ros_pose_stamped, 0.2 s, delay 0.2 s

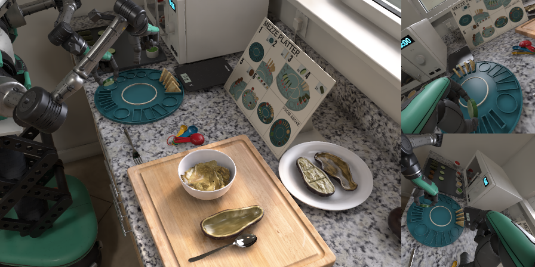R 472 -331 290, 0 0 -100, 50 87 -1, 29, tips 16 16 107, 16 78 108, 6 43 75, -10 41 66, -21 39 59. L 391 -140 105, 6 -18 -98, -100 -7 -4, 22, tips 14 -21 124, 15 -72 125, 6 -45 63, -10 -43 56, -22 -41 51. Base. Camera 211 -1401 973, 29 68 -67, 92 -39 0
right_pose: {position: {x: 0.4718, y: -0.3305, z: 0.2898}, orientation: {x: -0.258, y: -0.966, z: 0.003, w: 0.001}}
right_gripper: {position: 0.0294}
right_thumb: {thumb_x: 0.0156, thumb_y: 0.0162, thumb_z: 0.1072}
right_index: {index_x: 0.0164, index_y: 0.0778, index_z: 0.1077}
right_middle: {middle_x: 0.0061, middle_y: 0.0432, middle_z: 0.0746}
right_ring: {ring_x: -0.0097, ring_y: 0.0406, ring_z: 0.0657}
right_little: {little_x: -0.0214, little_y: 0.0389, little_z: 0.0593}
left_pose: {position: {x: 0.3912, y: -0.1404, z: 0.1055}, orientation: {x: 0.727, y: -0.680, z: 0.082, w: 0.047}}
left_gripper: {position: 0.0218}
left_thumb: {thumb_x: 0.0142, thumb_y: -0.0215, thumb_z: 0.1243}
left_index: {index_x: 0.0148, index_y: -0.0719, index_z: 0.1252}
left_middle: {middle_x: 0.0063, middle_y: -0.0446, middle_z: 0.0631}
left_ring: {ring_x: -0.0101, ring_y: -0.0430, ring_z: 0.0561}
left_little: {little_x: -0.0223, little_y: -0.0414, little_z: 0.0511}
base: {forward: 0.0000, left: 0.0000, turn_left: 0.000}

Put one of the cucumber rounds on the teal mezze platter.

right_pose: {position: {x: 0.4717, y: -0.3304, z: 0.2900}, orientation: {x: -0.258, y: -0.966, z: 0.002, w: 0.001}}
right_gripper: {position: 0.0290}
right_thumb: {thumb_x: 0.0153, thumb_y: 0.0168, thumb_z: 0.1071}
right_middle: {middle_x: 0.0061, middle_y: 0.0432, middle_z: 0.0742}
right_ring: {ring_x: -0.0097, ring_y: 0.0406, ring_z: 0.0650}
right_little: {little_x: -0.0212, little_y: 0.0389, little_z: 0.0588}
left_pose: {position: {x: 0.3791, y: -0.1812, z: 0.0643}, orientation: {x: 0.805, y: -0.569, z: 0.133, w: 0.100}}
left_gripper: {position: 0.0072}
left_thumb: {thumb_x: 0.0148, thumb_y: -0.0316, thumb_z: 0.1225}
left_index: {index_x: 0.0165, index_y: -0.0619, index_z: 0.1235}
left_middle: {middle_x: 0.0063, middle_y: -0.0446, middle_z: 0.0630}
left_ring: {ring_x: -0.0102, ring_y: -0.0432, ring_z: 0.0559}
left_little: {little_x: -0.0219, little_y: -0.0417, little_z: 0.0514}
base: {forward: 0.0001, left: 0.0000, turn_left: 0.000}
